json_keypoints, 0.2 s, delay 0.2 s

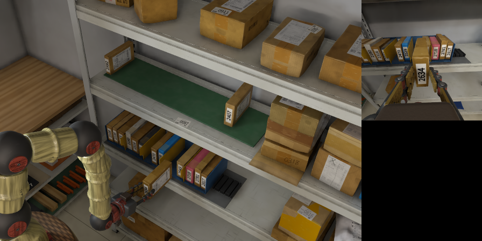R 565 -52 122, 94 1 -35, 2 -100 0, 37. Base. Camera -233 -797 1483, 61 43 -67, 58 -81 0
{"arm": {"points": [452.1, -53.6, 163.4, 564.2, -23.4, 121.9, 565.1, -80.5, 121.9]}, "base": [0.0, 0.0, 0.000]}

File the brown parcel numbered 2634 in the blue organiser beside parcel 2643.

{"arm": {"points": [486.4, -26.1, 130.4, 598.7, -13.2, 89.0, 599.2, -34.4, 88.9]}}
